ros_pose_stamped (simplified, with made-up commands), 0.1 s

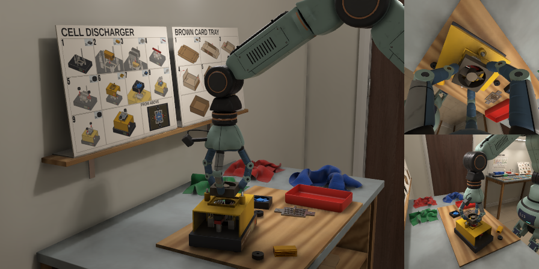R 536 41 141, -1 0 -100, 24 -97 0, 60, tips 0 -35 146, 35 19 146, -35 19 146. Base. Camera -24 1043 495, 52 -83 -20, -85 -53 -1
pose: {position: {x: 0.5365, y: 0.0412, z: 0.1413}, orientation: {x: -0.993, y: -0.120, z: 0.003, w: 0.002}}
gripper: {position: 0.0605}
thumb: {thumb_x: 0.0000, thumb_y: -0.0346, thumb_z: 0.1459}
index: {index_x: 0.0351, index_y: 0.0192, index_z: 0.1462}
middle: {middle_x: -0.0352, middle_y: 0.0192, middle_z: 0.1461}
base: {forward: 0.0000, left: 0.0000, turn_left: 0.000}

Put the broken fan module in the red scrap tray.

pose: {position: {x: 0.5297, y: 0.0217, z: 0.1623}, orientation: {x: -0.993, y: -0.115, z: 0.003, w: 0.002}}
gripper: {position: 0.0457}
thumb: {thumb_x: 0.0000, thumb_y: -0.0196, thumb_z: 0.1413}
index: {index_x: 0.0133, index_y: 0.0084, index_z: 0.1393}
middle: {middle_x: -0.0131, middle_y: 0.0081, middle_z: 0.1385}
